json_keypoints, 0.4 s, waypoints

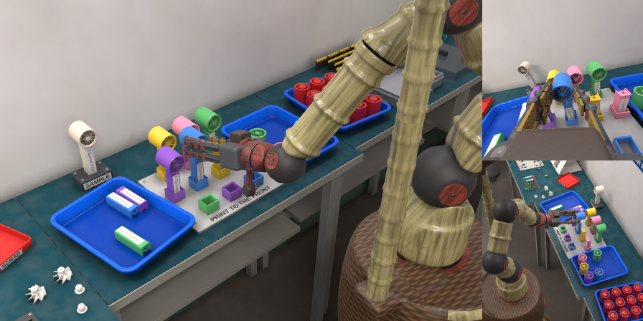R 429 363 949, 92 25 -29, 21 -96 -17, 47. Base. Camera -565 781 1660, 72 -38 -58, -47 -88 -1
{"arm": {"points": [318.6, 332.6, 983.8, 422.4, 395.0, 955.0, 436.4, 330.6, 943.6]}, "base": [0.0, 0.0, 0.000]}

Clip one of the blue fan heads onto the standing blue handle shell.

{"arm": {"points": [320.6, 329.3, 968.8, 425.1, 388.7, 941.0, 437.9, 333.6, 931.0]}}
